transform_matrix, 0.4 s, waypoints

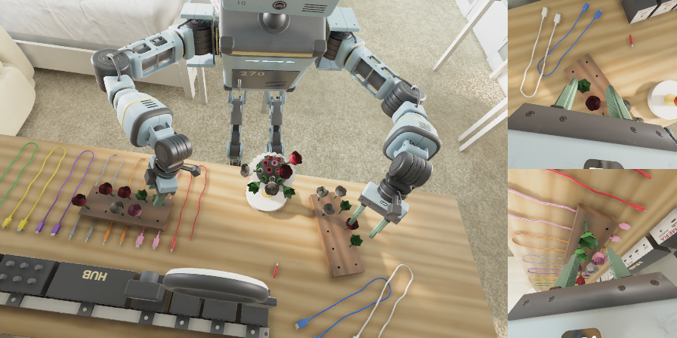R 604 -366 131, 17 -41 -90, 92 38 0, 51. L 736 235 177, 39 -29 -87, -66 -75 -5, 51. Base. Camera 961 -135 880, -51 8 -86, 5 100 7
right matrix: -0.346 0.923 0.167 0.604 0.826 0.384 -0.413 -0.366 -0.445 -0.005 -0.895 0.131; gripper: 0.051
left matrix: 0.643 -0.657 0.394 0.736 -0.592 -0.752 -0.289 0.235 0.486 -0.048 -0.873 0.177; gripper: 0.051
base: 0.000 0.000 0.000

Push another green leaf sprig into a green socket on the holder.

right matrix: -0.345 0.923 0.167 0.604 0.826 0.384 -0.412 -0.366 -0.445 -0.004 -0.896 0.131
left matrix: 0.662 -0.624 0.416 0.756 -0.559 -0.780 -0.280 0.245 0.499 -0.048 -0.865 0.135
